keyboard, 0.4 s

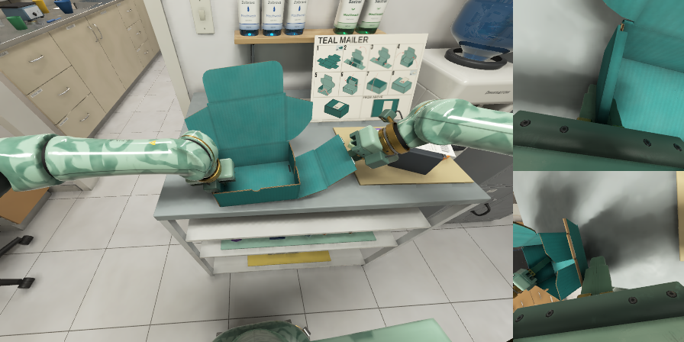R 219 366 339, -55 80 25, 83 55 6, 0. L -103 433 323, 7 92 40, 99 -10 7, 9. Base. Head -8 50. Camera 455, 0 76 64, 100 0 0

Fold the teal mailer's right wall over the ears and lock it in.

R> a43 r30 s3 i3 e1 l7 z35 L> d2 f2 k1 j4 x9
